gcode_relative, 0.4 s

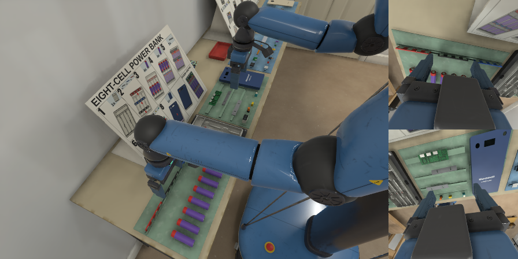R 420 -217 103, 0 0 -100, 0 -100 0, 94. L 484 227 51, 0 0 -100, 0 -100 0, 94. Base. Camera 270 422 626, 30 -53 -79, -91 -42 -7

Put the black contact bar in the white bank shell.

T2 G91 G1 X-0.9 Y-0.6 Z-6.0
